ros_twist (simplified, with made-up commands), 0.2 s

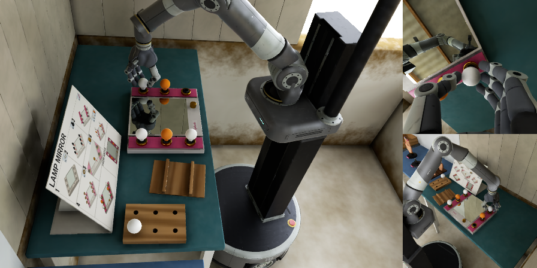R 500 -351 933, 1 0 -100, 70 -72 0, 41, tips 0 -30 176, 30 27 178, 0 34 179, -30 27 178. Base. Camera 745 837 1923, -29 -62 -73, -94 31 11

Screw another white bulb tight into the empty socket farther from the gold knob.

twist: {linear: {x: 0.002, y: 0.003, z: 0.000}, angular: {x: 0.01, y: 0.00, z: -2.09}}
gripper: {position: 0.025}
thumb: {thumb_x: 0.000, thumb_y: 0.000, thumb_z: 0.000}
index: {index_x: 0.000, index_y: 0.000, index_z: 0.000}
middle: {middle_x: 0.000, middle_y: 0.000, middle_z: 0.000}
ring: {ring_x: 0.000, ring_y: 0.000, ring_z: 0.000}
cmd_vel: {linear: {x: 0.000, y: 0.000}, angular: {z: 0.00}}
